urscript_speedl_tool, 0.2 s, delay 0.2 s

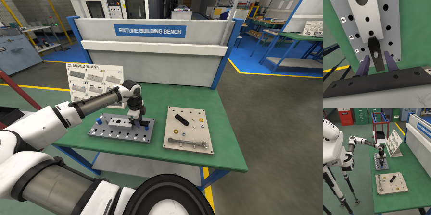R -127 484 383, 0 100 0, 14 0 99, 42. Base. Head 8 44. Camera 550, 0 70 72, 100 0 0

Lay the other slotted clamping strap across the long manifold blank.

speedl(in_tool([-0.136, 0.056, -0.076, 0.01, 0.00, 0.50]), a=5)
rq_move(151)
set_base([0.000, 0.000, 0.00])
set_head([0.00, 0.00])
